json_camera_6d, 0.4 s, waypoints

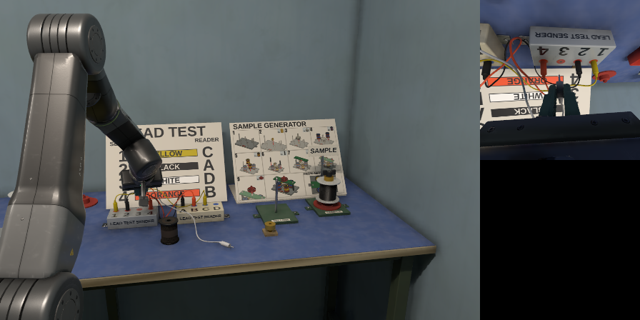R -306 96 1154, -26 44 86, -94 9 -34, 11. Base. Camera 535, 0 -96 -29
{"arm": {"position": [-0.306, 0.096, 1.154], "rotation": [0.229, 0.892, -0.391, -0.937, 0.093, -0.337], "gripper": 0.011}, "base": [0.000, 0.000, 0.000]}

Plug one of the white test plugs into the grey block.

{"arm": {"position": [-0.318, 0.116, 1.179], "rotation": [0.244, 0.895, -0.374, -0.931, 0.109, -0.349], "gripper": 0.000}, "base": [0.000, 0.000, 0.000]}
